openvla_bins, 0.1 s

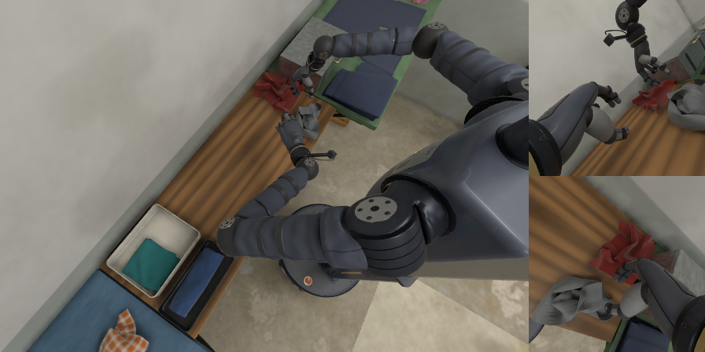R 167 -344 994, 29 58 76, -76 -34 55, 50, tips 15 15 124, 24 79 125, 6 79 125, -10 41 65, -21 39 60. L 85 -180 885, -23 -30 92, 17 92 34, 50, tips 15 -14 124, 24 -80 125, 6 -80 125, -10 -40 66, -21 -39 60. Base. Camera 876, 7 -38 -92

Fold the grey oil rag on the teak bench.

126 130 132 121 139 128 134 128 128 128 128 128 128 128 129 128 128 128 128 128 128 128 141 130 135 130 125 122 140 128 129 128 128 128 128 128 127 128 128 128 128 128 128 128 128 128 128
